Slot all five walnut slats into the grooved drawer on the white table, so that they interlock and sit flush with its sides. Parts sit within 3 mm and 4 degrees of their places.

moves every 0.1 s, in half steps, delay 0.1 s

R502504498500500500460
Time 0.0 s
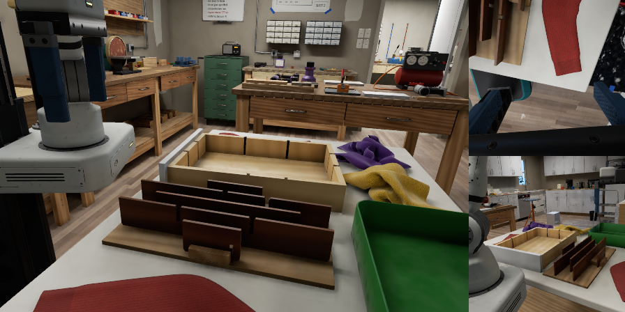C521 R452520343500600501507501400110e410427414

R508508501500502500460
R513514506500502500460
R535538514500506500460
R563566528500512500460
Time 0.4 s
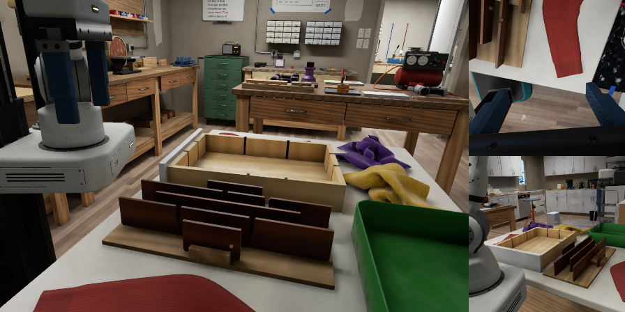C521 R455524345500600501505501400082e412427413

R584588540500518500460
R593600548500520500460
R599606550500522500462
R601606549500522498500
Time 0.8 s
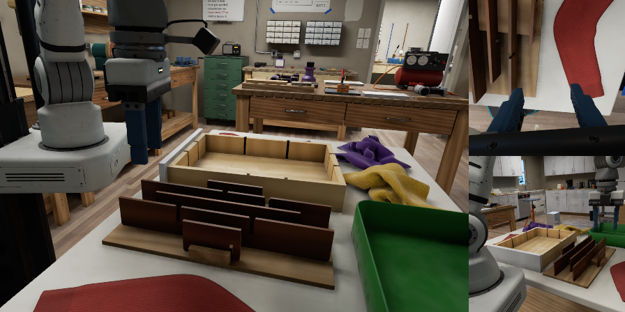C521 R473544355499600500491500400046e424432407

R595602548500520498500
R587594545502518498500
R569572533502514498500
R542544517500510498500
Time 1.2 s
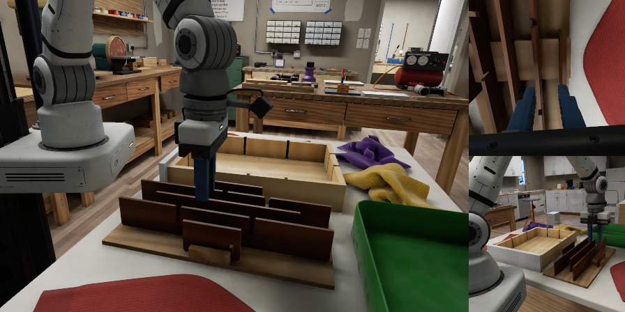C521 R491562364499600501478501403026e440440402

R519520506
hold
hold
R502504498
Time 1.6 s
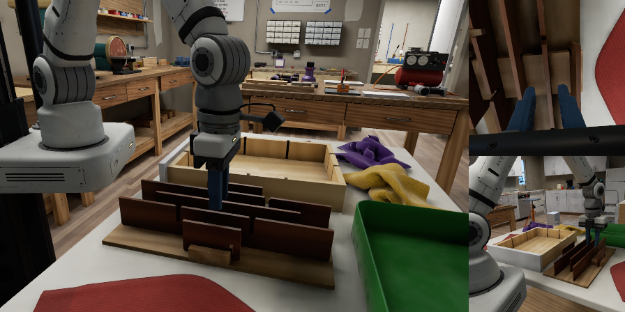C521 R493565365500600500476500403026e442441402

hold
hold
hold
R504506497
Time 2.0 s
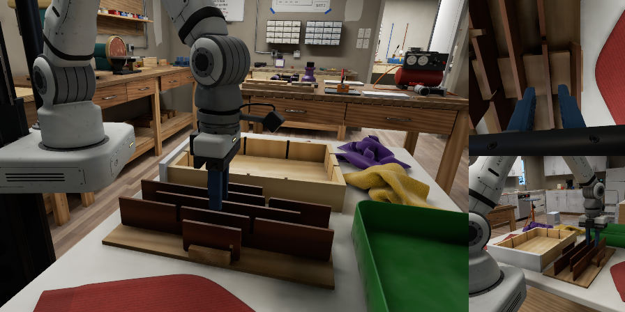C521 R493565365500600500476500403026e442441402

R505506495
hold
hold
hold
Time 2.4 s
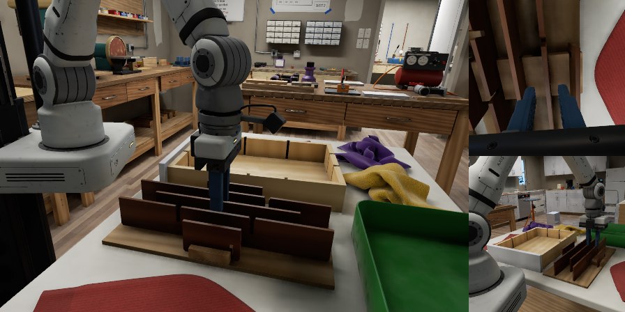C521 R494565365500600500476500403026e443441402

R500522498
R500540498
R500552498
R502552498500500502474
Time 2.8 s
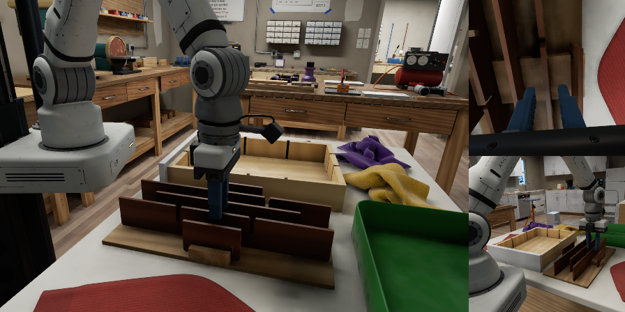C521 R493571365500600501476500403026e446444399

R502540498
R502522498500500500500
R502510498
hold
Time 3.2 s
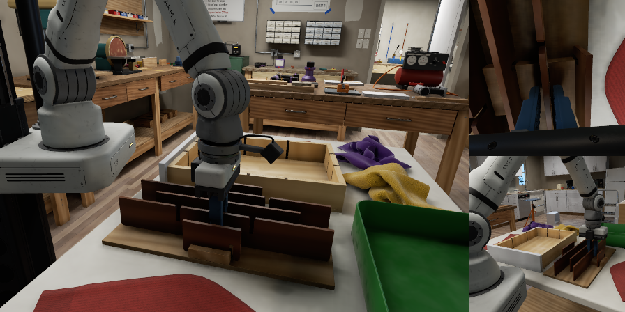C521 R493577365499600500476500403006e448447398

hold
hold
hold
R502492498
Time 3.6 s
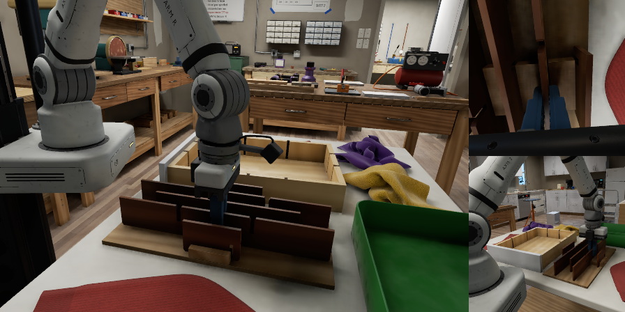C521 R493577365499600500476500403006e448447398

R502472496
R502434498
R502404500500498500500
R505402513500486500500
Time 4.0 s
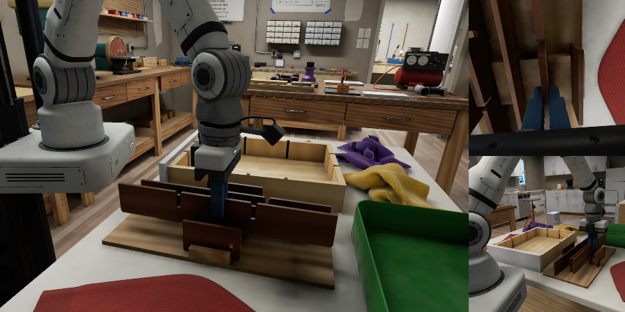C521 R493563365500600500476500403006e442441403

R511420526502470500500
R519454547502450500500
R522484565500432500500
R525500576500422500500
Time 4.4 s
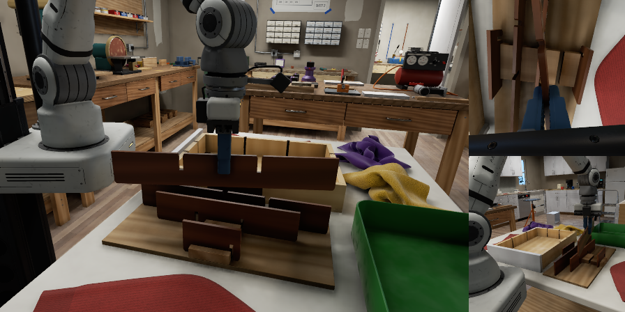C521 R496552375500600500511500401006e437435411

R527502578500420500500
R525504578500418500500
R525504580500418498500
R527502580502420498500
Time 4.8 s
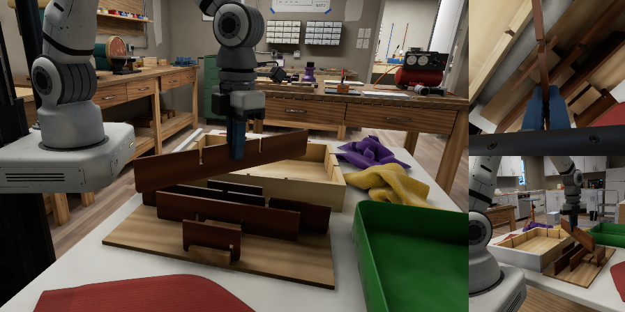C521 R501552392500600500566500425006e437434419

R525502578502420500500
R525502578502418500500
R525502580502418500500
R527502580502418500500
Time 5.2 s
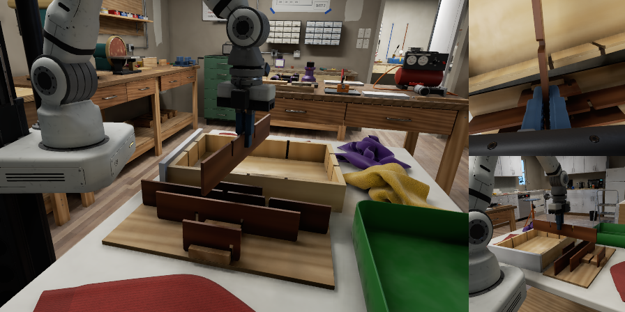C521 R506551409500600501597501477006e439433425

R527504578502418500500
R525504578502420500500
R525502578502420500500
R525502580502418500500
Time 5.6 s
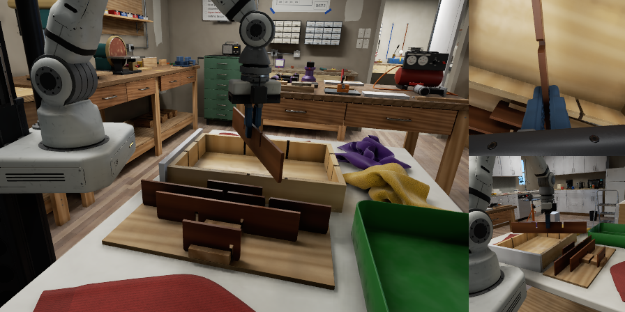C521 R511551427499600502593501537006e442434432

R525504580502418500500
R525512578502420500500
R525518576502420500500
R524524571502424500500
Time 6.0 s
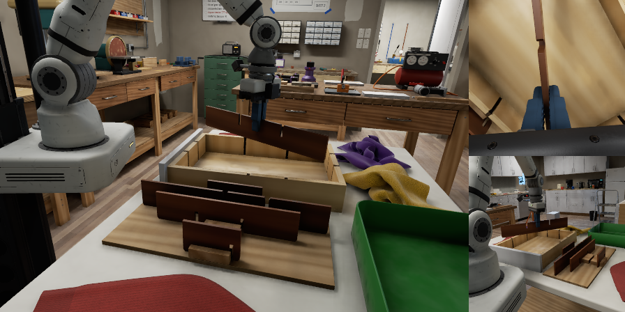C521 R516553444497600501555501584006e447436438

R521524563502434500500
R513520542502456500500
R508512521500476500500
R505506507500490500500
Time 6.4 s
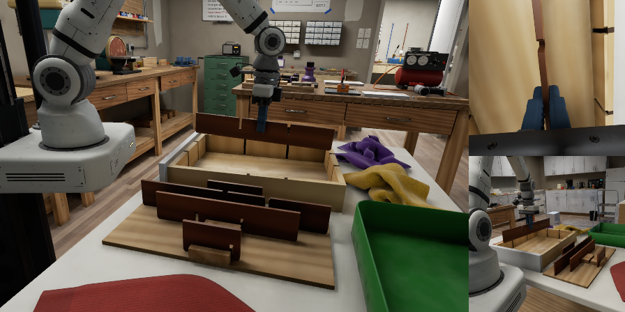C521 R519557454496600501522500597006e451439443

hold
hold
hold
R500502498
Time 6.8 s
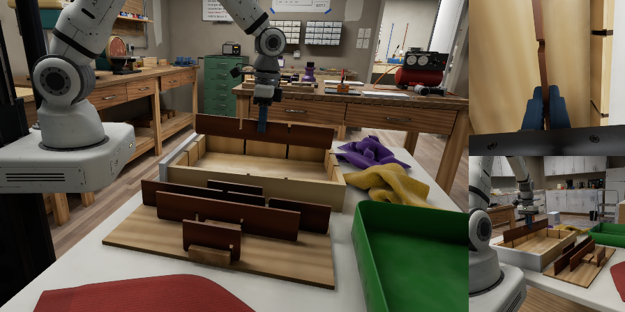C521 R519557454496600501521500598006e451439443

hold
hold
R500502498
hold
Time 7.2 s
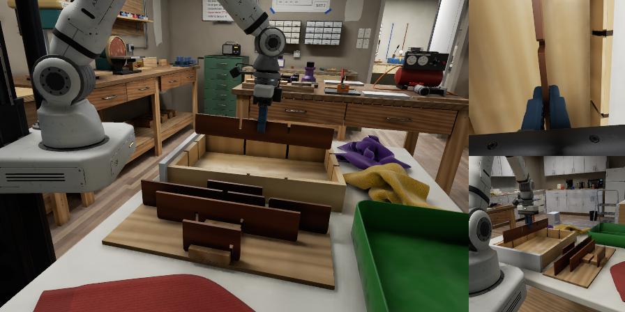C521 R519557454496600501521500598006e451439443

hold
hold
R506508501500498500500
R510514503500494500500
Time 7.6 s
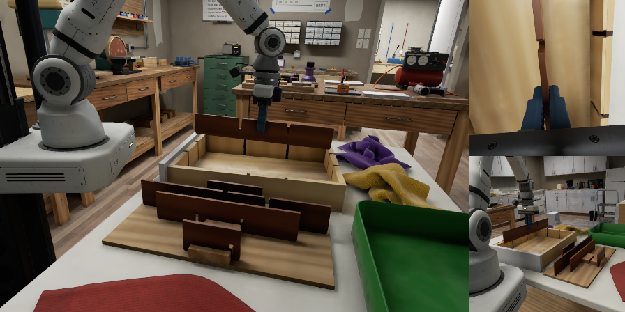C521 R519557454496600501521500598006e451439443

R508518503
R504518500
R502518498
R502518498
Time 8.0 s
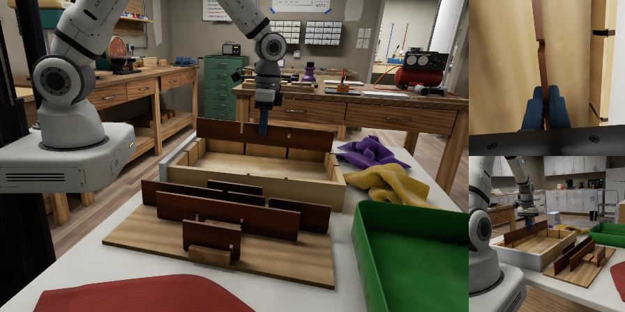C521 R520561455496600500519500598006e454441444

R504516497
R504514497
R504516497
R502520498
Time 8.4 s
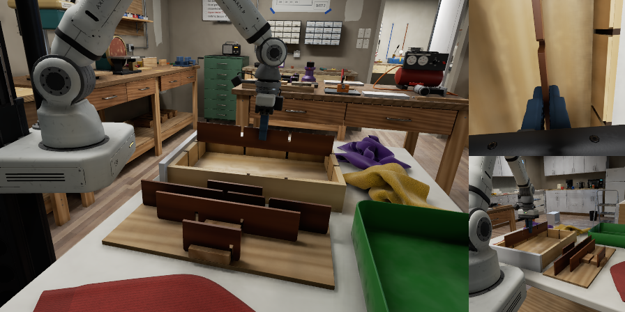C521 R521564455496600500519500598006e455442444

R500528498500500498500
R500536498500500498500
R498540500500500496500
R498540500
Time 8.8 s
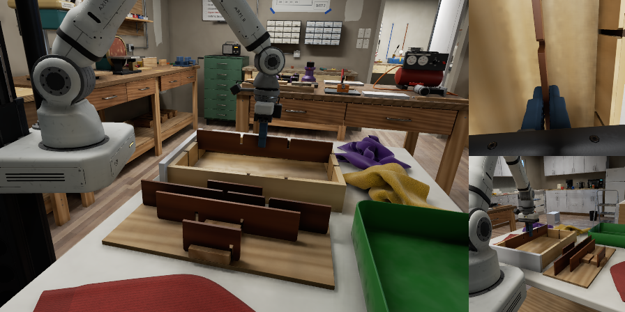C521 R520570455498600500519500598006e458445445

R500536498498500498500
R502532498
R500522498
R500514498
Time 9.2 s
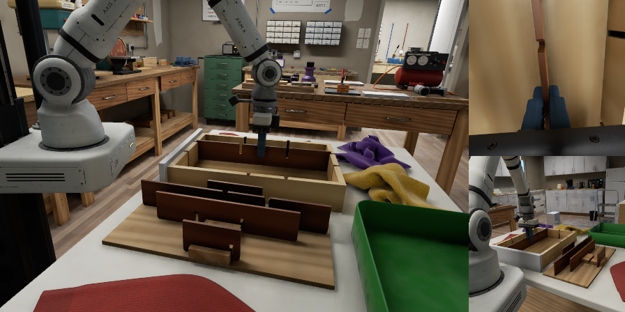C521 R520576455499600499519501598006e461447445

hold
hold
hold
R502504498500500498521
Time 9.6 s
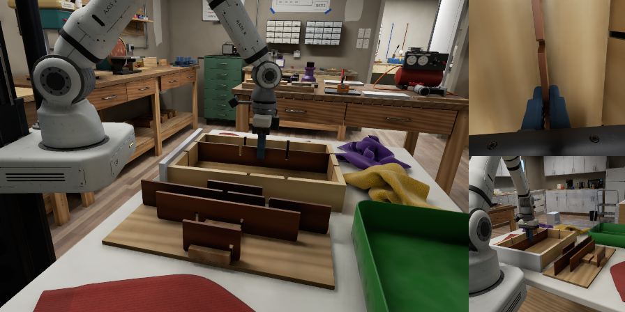C521 R520577455499600500519501598006e462448445

hold
hold
hold
hold
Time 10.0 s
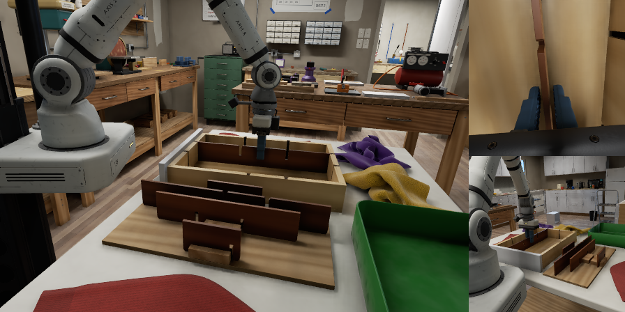C521 R520577455499600500519500598024e462447445

hold
R500496498
R500482498
R500456496502504500500
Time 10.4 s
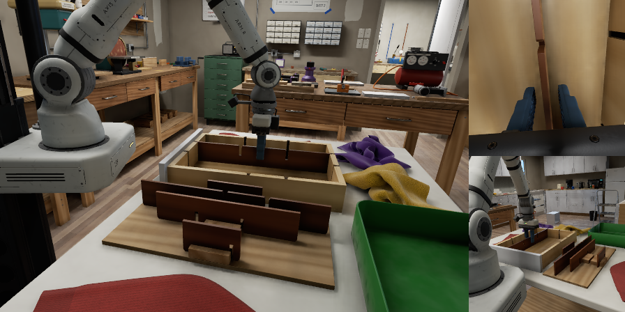C521 R520575455500600500519500598027e460446445

R501426492502508500500
R497422477500524500500
R489446456500550502500
R483478440500574502500
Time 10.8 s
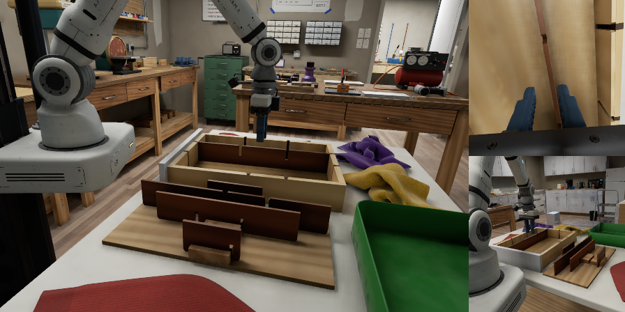C521 R519560450500600500538500593027e451439442

R482496429500588500500
R479502425500594500500
R479502423502596500500
R479504423502596500500
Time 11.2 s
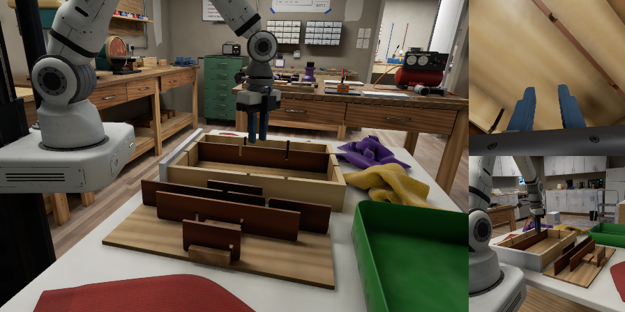C521 R514560435500600501588500548027e448437435

R479504425500596502500
R477504425500596502500
R479502423500596502500
R479502423500596500500
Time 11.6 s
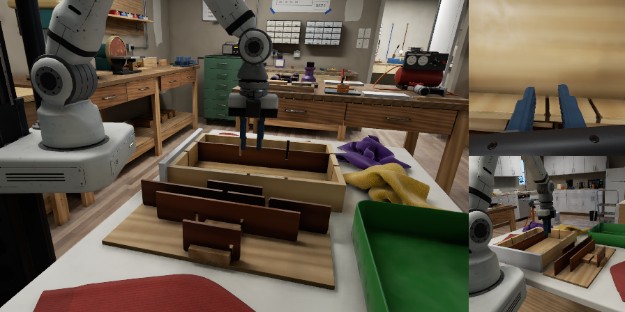C521 R509559419500600501598500478027e445436428

R479504425500596500500
R479504425500596502500
R479504423500596502500
R479508423500596502500
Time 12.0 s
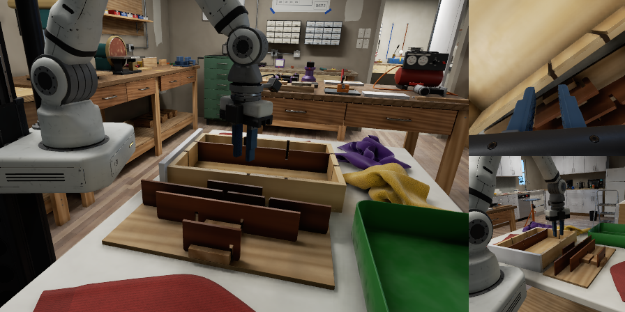C521 R504560403500600501559501419027e443436421

R479514423500596500500
R481520427500592500500
R482524433500584502500
R486522448500566502500
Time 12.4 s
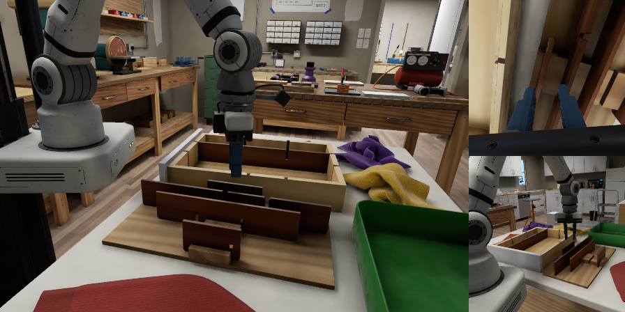C521 R499563388500600501496501400027e443438414

R492516467500540500500
R496510483500520500500
hold
hold
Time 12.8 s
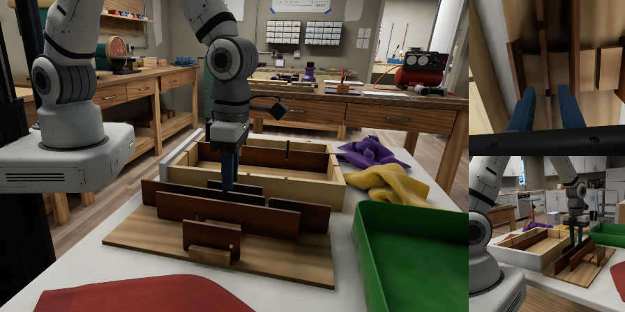C521 R498565384500600501476501403027e444439411

hold
hold
R504522498
R504542498
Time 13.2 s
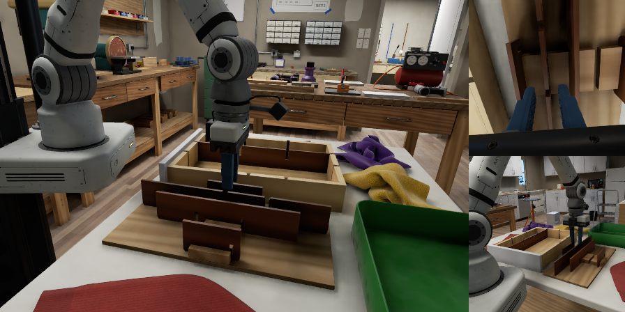C521 R498566384500600501476501403027e445439411

R504552498
R502552498500500500473
R500540498
R500524498
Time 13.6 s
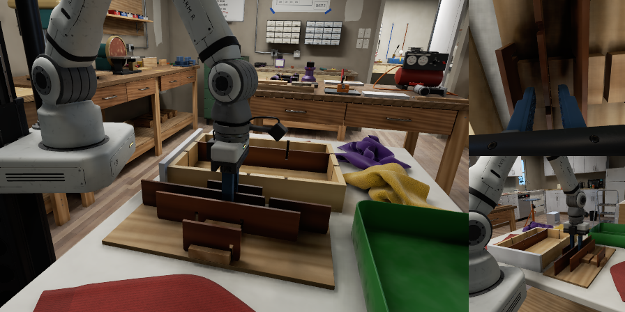C521 R498576384500600501476501403019e450444408

hold
R502506498
hold
hold
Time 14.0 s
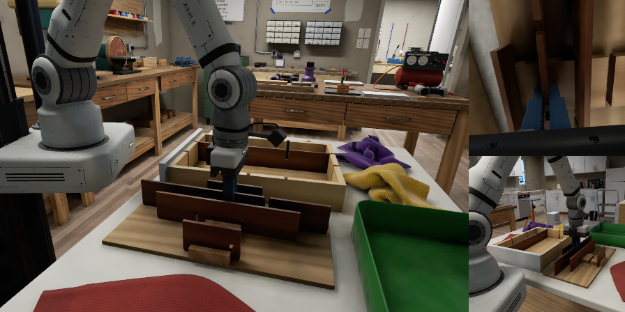C521 R498576384500600501476501403006e451444408

hold
R502504498
hold
hold
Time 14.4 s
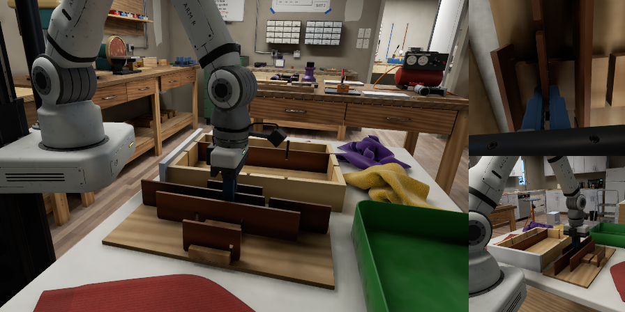C521 R498576384500600501476501403006e451444408

hold
hold
hold
R504506498
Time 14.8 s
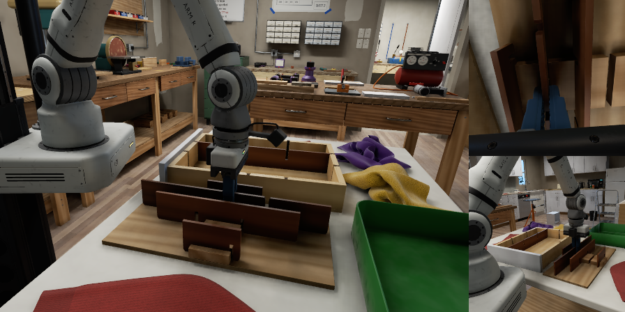C521 R498576384500600501476501403006e451444408

hold
hold
R502492498
R502474498
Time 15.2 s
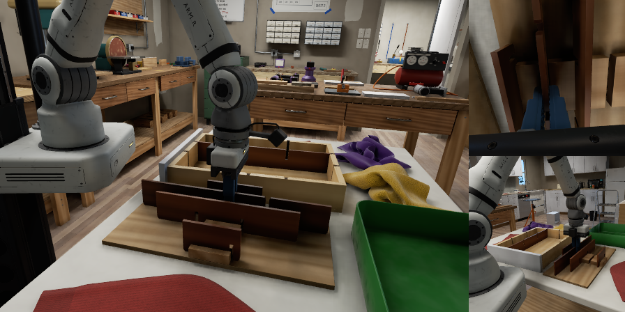C521 R498576384500600501476501403006e450444408

R502436498
R504404500
R510400519
R519420545500498502500
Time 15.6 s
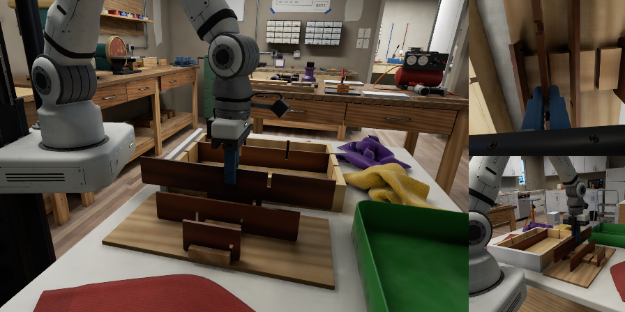C521 R499558386500600501476501403006e440436414

R533454581
R541486612502498502500
R547508629502498502500
R547518631502498502500
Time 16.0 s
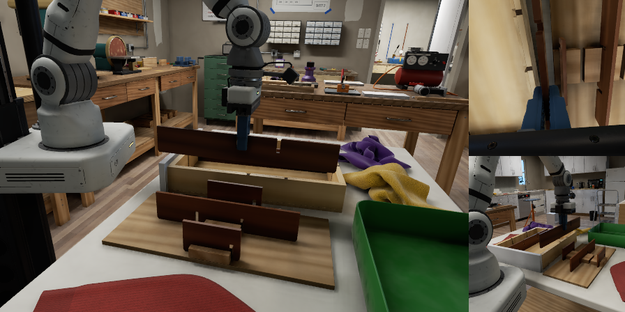C521 R506552408498600500477499403006e440434425

R546524622502498502500
R541526608504498502500
R527522574
R516514538
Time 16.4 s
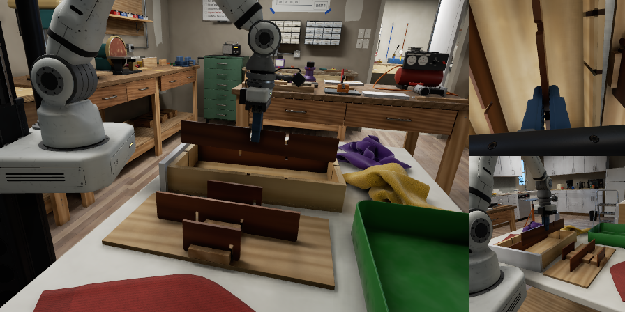C521 R514556430496600500479500402006e447437433

R506508513
hold
hold
hold
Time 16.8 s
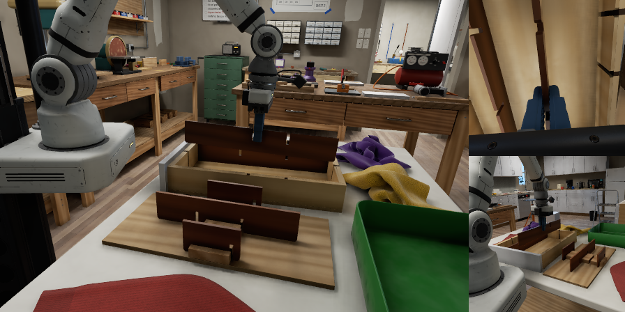C521 R515557432496600501479500402006e448437434

R506508501500496500500
R510514503500494500500
R510520503
R504520500
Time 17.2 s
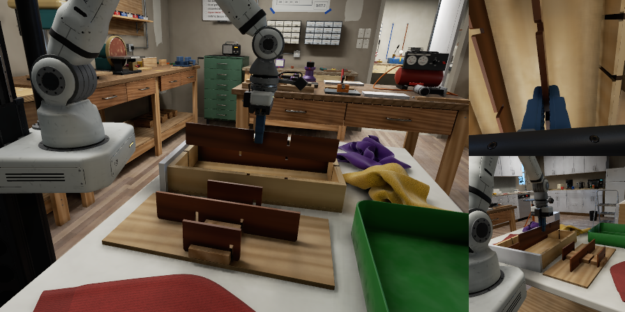C521 R516559433496600501481500402006e450438434

R502518498
R502518498
R504516497
R506514497
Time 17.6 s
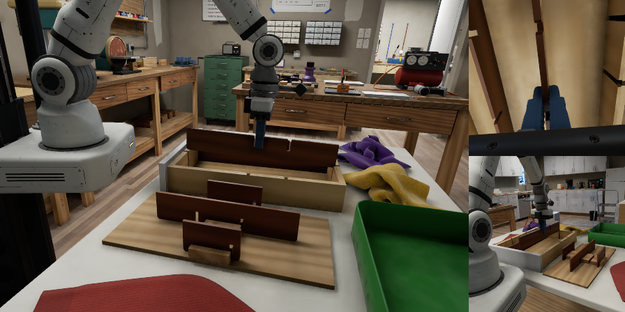C521 R516562433496600501481500402006e452440434

R504516497
R504522498
R502530498500500498500
R500536498
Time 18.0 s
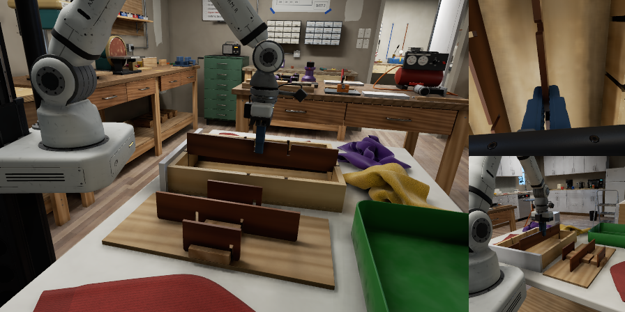C521 R516566433497600501481500402006e454441434

R500540498498500498500
R500540500498500496500
R500536500
R500532498
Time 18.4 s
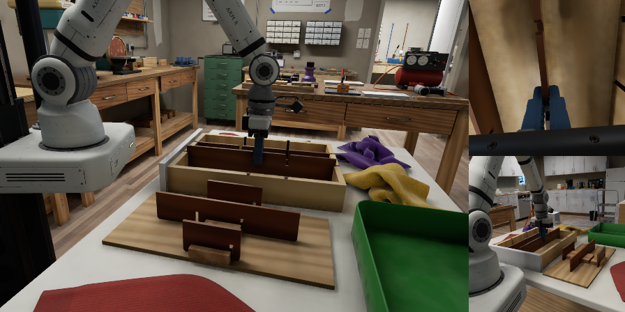C521 R516574433500600500481500402006e458444434

R502524498
R502514498
hold
hold
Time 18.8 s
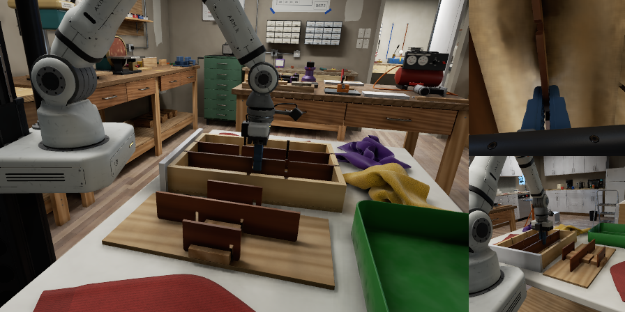C521 R516577433500600500481500402006e460445434

R502502498
hold
hold
hold
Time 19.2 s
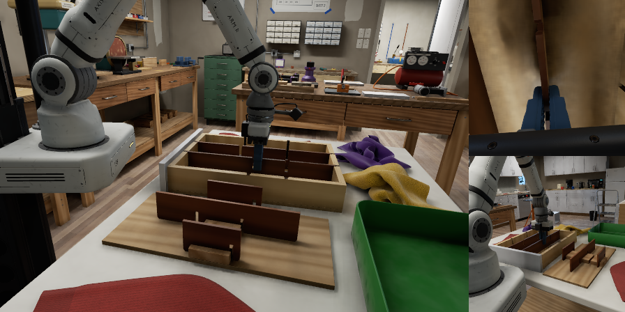C521 R516577433500600500481500402006e460445434

R502504498500500500521
hold
hold
hold
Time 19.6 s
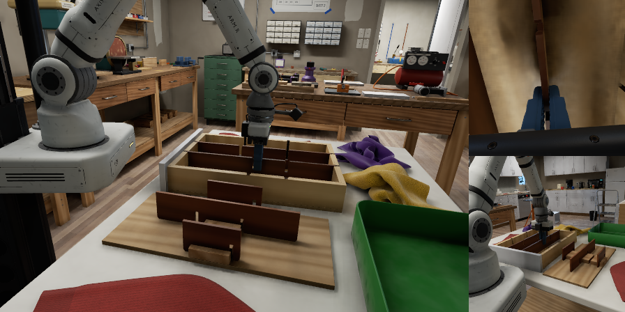C521 R516577433500600500481500402006e460445434

hold
hold
hold
hold
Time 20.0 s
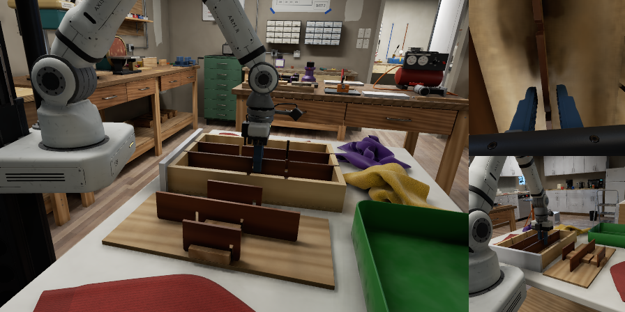C521 R516577433500600500481500402027e460445434

R500498498
R500486496
R499464494
R499434490
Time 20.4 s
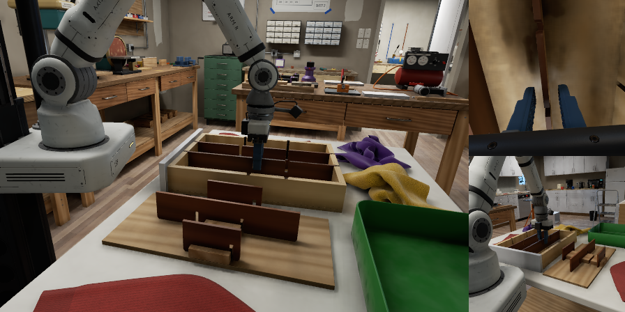C521 R516573433500600500481500402027e457443434

R493422473
R483442443
R474472416500502502500
R470492400500504502500
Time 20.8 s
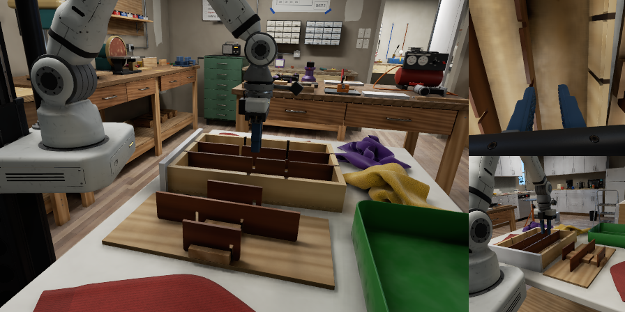C521 R512560422500600500481500402027e447437429

R465500391
R461504387500504500500
R464508385
R466514385500502502500
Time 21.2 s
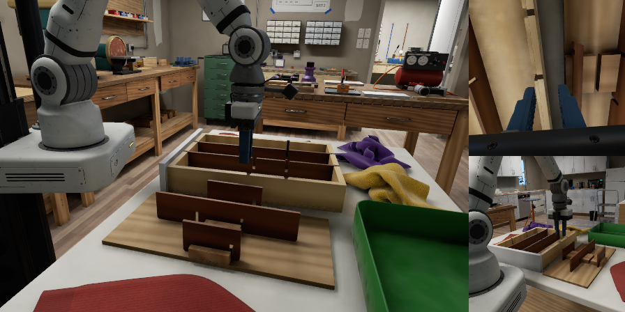C521 R504560399500600501478501402027e443436419

R465520389500502502500
R468524397
R474524416498504500500
R484518446
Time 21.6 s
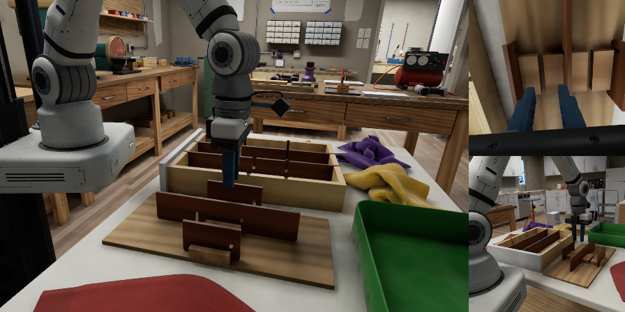C521 R497564378500600501477501403027e443439408

R493512471
hold
hold
hold
